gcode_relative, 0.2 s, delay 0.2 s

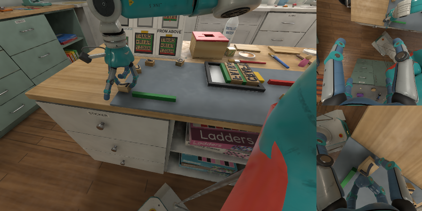R 472 -199 40, 0 1 -100, 50 -87 -1, 68, tips 0 -98 105, 26 0 126, 0 -17 79, -23 0 123. L 488 63 540, -1 0 -100, 0 -100 0, 126, tips 0 73 123, 73 0 123, 0 -73 123, -73 0 123. Base. Head -42 45. Camera 138 -54 275, 53 -47 -71, -67 -74 0

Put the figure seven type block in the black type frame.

T1 G91 G1 X-5.7 Y-16.9 Z5.8 A-0.4 B0.3 C0.4 S67.8
